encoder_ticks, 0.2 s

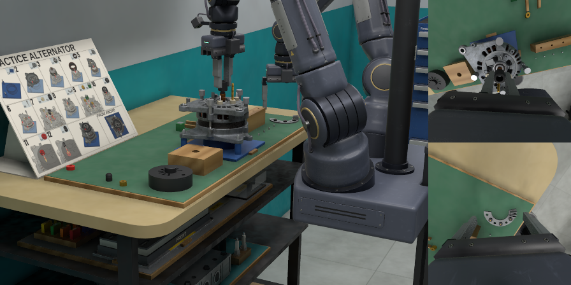R joints -14 19 -37 112 -10 46 48, 388 -338 58, 0 0 -100, -88 -48 0, 104. L joints -38 30 -3 89 -16 73 23, 421 4 185, 0 0 -100, -32 -95 0, 23. Torso joints 498. Base. Camera -387 1596 547, 44 -85 -28, -89 -46 1
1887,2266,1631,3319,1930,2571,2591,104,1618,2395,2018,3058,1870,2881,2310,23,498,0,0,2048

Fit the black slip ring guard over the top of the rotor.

1887,2266,1631,3319,1930,2571,2591,104,1620,2398,2018,3061,1870,2874,2310,0,498,0,0,2048
